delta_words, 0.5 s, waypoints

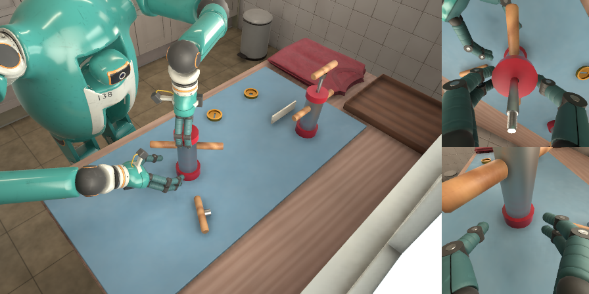R -122 760 610, 68 48 55, 63 0 -78, 87, tips 0 -53 146, 12 51 146, -12 51 146. L -67 647 646, 0 100 -1, 10 1 99, 59, tips 0 38 145, 12 -39 147, -12 -38 146. Base. Camera 1683, 3 73 68, 100 -4 0

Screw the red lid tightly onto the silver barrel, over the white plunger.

R right 0 open 1t500500500i500500500m500500500 L up 2 near 1 ccw 40 tipleft 1 close 15t500463488i500529493m500528493 B500500500
